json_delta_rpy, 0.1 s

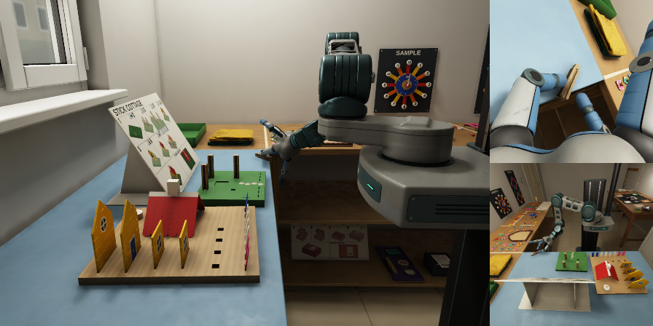R 384 -524 31, 57 -69 -46, -77 -64 0, 28, tips 0 -23 158, 124 0 138, 0 24 157, -124 0 138. Base. Camera 376 774 382, 8 -95 -29, -100 -8 -1

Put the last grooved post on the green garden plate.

{"arm": {"position": {"x": -0.5, "y": 0.4, "z": -2.0}}}
